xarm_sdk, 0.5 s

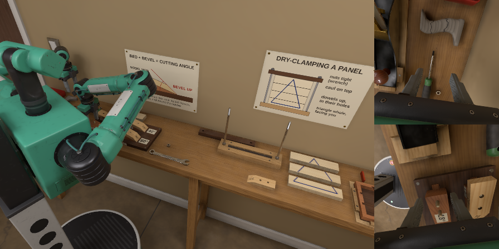R 326 259 65, -1 1 -100, 93 36 0, 54. L 374 537 139, 1 0 -100, 93 36 1, 54. Base. Camera -112 -822 885, 59 52 -62, 68 -73 2
right.set_servo_cartesian([325.6, 258.8, 64.9, -179.8, -0.6, 111.1])
right.set_gripper_position(418)
left.set_servo_cartesian([373.6, 536.8, 138.5, 179.6, 0.2, 111.4])
left.set_gripper_position(416)
base.move(0.0, 0.0, 0.0)

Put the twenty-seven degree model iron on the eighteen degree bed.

right.set_servo_cartesian([355.2, 177.4, 109.4, -179.8, -0.6, 92.9])
left.set_servo_cartesian([373.5, 536.3, 138.8, 179.6, 0.3, 111.4])
base.move(0.0, 0.2, 0.0)
